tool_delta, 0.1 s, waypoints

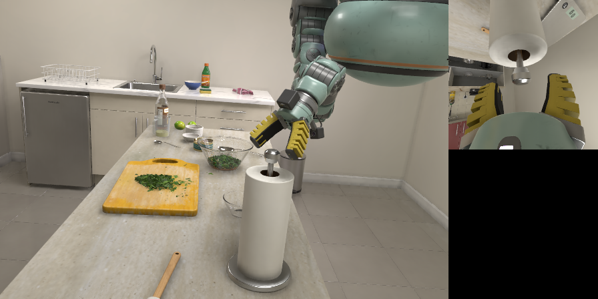R 115 209 723, -52 71 -48, 68 0 -73, 67. Camera 504, 2 29 96, 100 -7 0

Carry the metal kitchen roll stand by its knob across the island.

R467504479500500500499
